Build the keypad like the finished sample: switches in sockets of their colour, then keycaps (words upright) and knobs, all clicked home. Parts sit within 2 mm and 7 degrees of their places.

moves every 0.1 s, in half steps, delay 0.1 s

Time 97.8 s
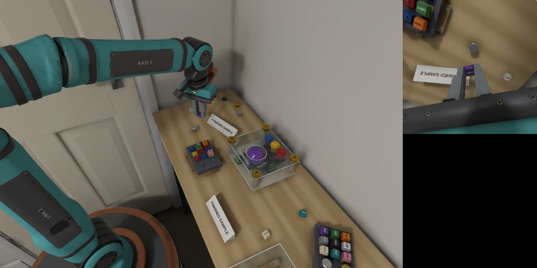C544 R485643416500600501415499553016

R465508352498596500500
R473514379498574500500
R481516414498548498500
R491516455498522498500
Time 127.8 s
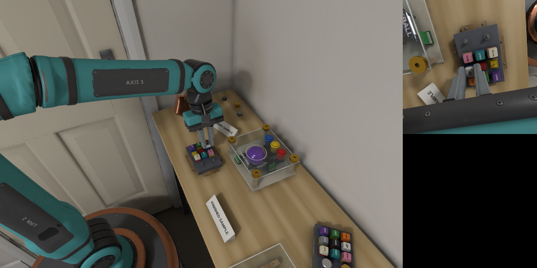C544 R492648386508598481408500461016

R498516498
R498516498
R500516498
R498518500
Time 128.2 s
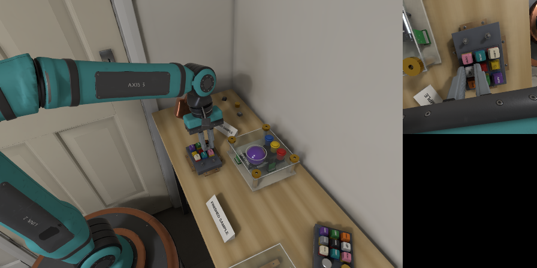C544 R492650386508598481408500461016

R498520500
R498510498
R498498498
R498496498
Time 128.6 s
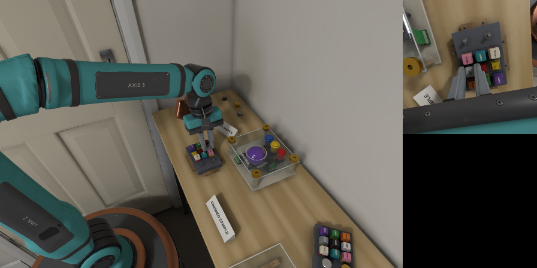C544 R492651386508598481408500461016

hold
hold
hold
hold
R498494498500500500510
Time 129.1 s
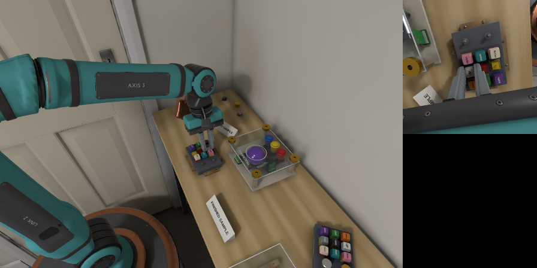C544 R492651386508598481408500461016

R498494500500500500503
R498496498
hold
hold
